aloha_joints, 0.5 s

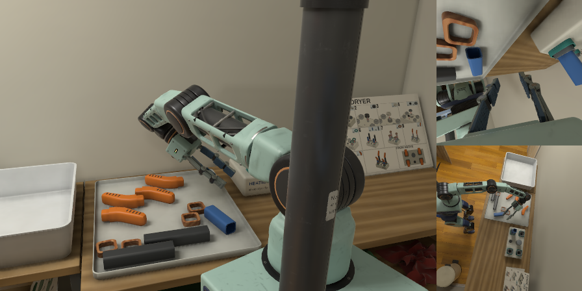R joints -4 81 -27 36 -11 109 -35, 526 -177 121, -70 -47 -54, 48 -87 14, 54. Torso joints 419. Base. Camera -317 415 608, 77 -52 -35, -56 -83 1
[-0.073, 1.414, -0.467, 0.620, -0.200, 1.903, -0.614, 0.39, 0.419, 0.000, 0.000, 0.000]

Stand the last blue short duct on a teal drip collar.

[-0.022, 1.279, -0.431, 0.818, 0.060, 1.854, -0.416, 0.39, 0.418, 0.000, 0.000, 0.000]
